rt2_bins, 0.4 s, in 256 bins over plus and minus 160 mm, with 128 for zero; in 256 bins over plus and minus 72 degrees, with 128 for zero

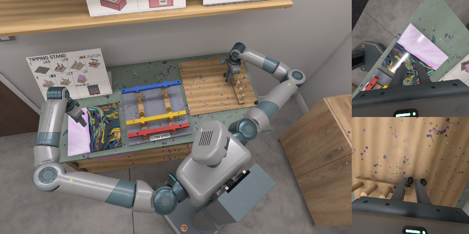R 431 -585 39, -1 0 -100, 89 -46 -1, 32. L 659 335 184, 0 0 -100, 94 34 0, 36. Base. Camera -43 283 1228, 35 -30 -89, -63 -77 1

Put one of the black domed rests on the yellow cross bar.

0 128 128 123 128 128 128 191 128 128 128 128 128 128 182 128 128 128
